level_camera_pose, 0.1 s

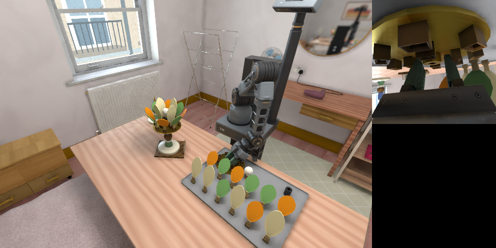R 241 737 762, -61 79 -4, 7 0 -100, 38. Base. Camera 1573, -1 54 84, 100 1 0
R560684441439579496507500400038 B500500500

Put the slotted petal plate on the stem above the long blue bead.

R560684441439579496507500400001
